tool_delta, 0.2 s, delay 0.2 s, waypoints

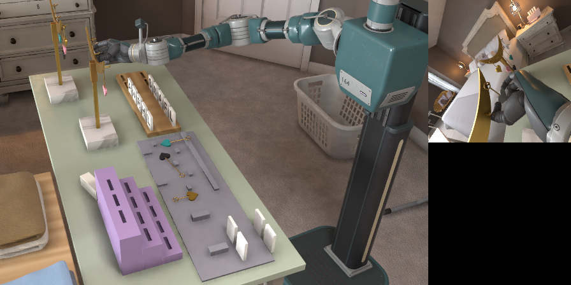R -361 754 1493, -90 19 -40, -39 6 92, 18, tips 17 24 106, 17 70 107, 7 45 63, -10 43 56, -22 42 51. Base. Camera 1786, 3 59 81, 100 -5 0

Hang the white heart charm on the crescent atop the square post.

R498501501500500500485t501506499i501494499m500500501r500499500l501499501 B500499500
